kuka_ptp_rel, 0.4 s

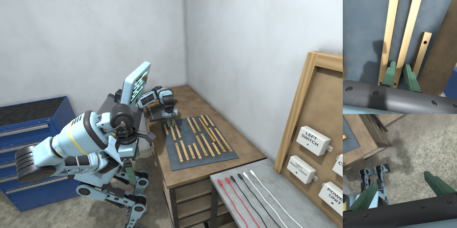R joints 66 138 1 110 144 -105 15, 272 -418 284, 0 0 -100, 0 -100 0, 110. L joints 131 49 -78 127 102 -100 -3, 409 194 42, 0 0 -100, -99 -13 0, 21. Torso joints 274. Base. Camera 429 -890 759, -1 87 -50, 100 -4 -8

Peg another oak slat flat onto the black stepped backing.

L: PTP_REL {A1 -1.01, A2 0.09, A3 -0.45, A4 0.64, A5 -1.19, A6 0.66, A7 0.30}
